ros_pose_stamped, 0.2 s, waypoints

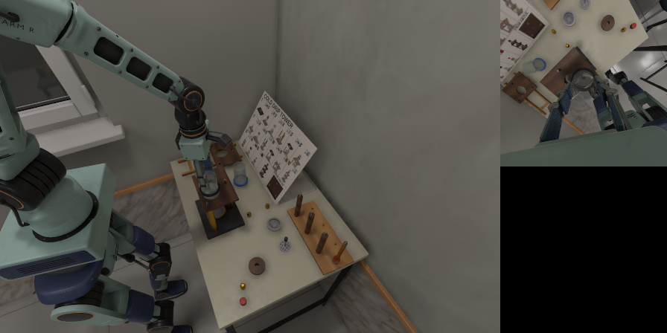R 384 71 300, 1 -1 -100, -29 -96 1, 53. Base. Camera 424 -428 874, 12 66 -74, 97 -23 -4
pose: {position: {x: 0.3841, y: 0.0707, z: 0.2998}, orientation: {x: 0.990, y: -0.144, z: 0.004, w: 0.005}}
gripper: {position: 0.0526}
base: {forward: 0.0000, left: 0.0000, turn_left: 0.000}

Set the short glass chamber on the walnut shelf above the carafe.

pose: {position: {x: 0.3824, y: 0.1107, z: 0.2908}, orientation: {x: 0.987, y: -0.161, z: 0.003, w: 0.001}}
gripper: {position: 0.0436}
